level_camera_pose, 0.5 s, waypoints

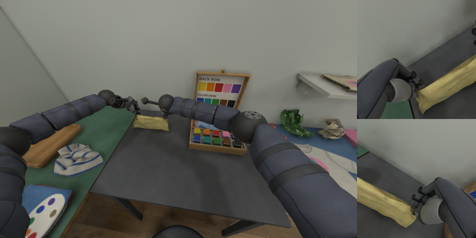R -81 473 539, -15 99 6, 11 -5 99, 0, tips 17 47 122, 25 57 126, 6 55 124, -10 43 55, -22 42 50. L -253 475 566, 17 99 1, -20 5 -98, 0, tips 16 -66 114, 25 -46 123, 5 -39 118, -10 -43 56, -22 -42 51. Base. Head 5 42. Camera 1370, 0 67 74, 100 0 0
R480618385485599506511495599000t500500500i500500500m500500500r500500500l500500500 L437619392517599501480505402000t500500500i500500500m500500500r500500500l500500500 B500500500 E500500

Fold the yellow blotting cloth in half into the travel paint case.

R480617385485599506511495599000t500508497i497492497m500495497 L437618391517599502480506402000t502493496i494509495m500502499
